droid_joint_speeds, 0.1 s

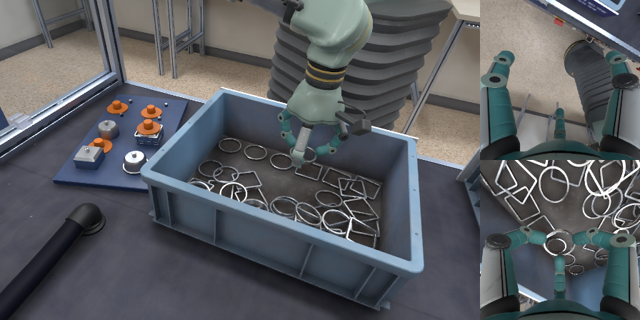R joints 1 92 -17 127 -126 91 -51, 303 -446 78, 0 -1 -100, -47 -88 1, 44, tips 0 -31 133, 25 15 132, -26 15 133. L joints 120 25 -94 89 -105 123 -68, 480 107 378, 0 0 -100, 0 -100 0, 142, tips 0 82 147, 71 -41 147, -71 -41 147. Torso joints 382. Base. Camera 596 -815 443, -60 46 -65, 55 83 7

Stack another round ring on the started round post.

[0.59, 0.84, -1.09, -0.13, 0.95, -1.01, -0.12, 0.79, 0.000, 0.000, 0.000, 0.000, 0.000, 0.000, 0.000, 0.000, 0.000, 0.00, 0.00, 0.00, 0.00, 0.00, 0.00, 0.01, 0.00, 0.000, 0.000, 0.000, 0.000, 0.000, 0.000, 0.000, 0.000, 0.000, 0.000, 0.000, 0.000, 0.00]
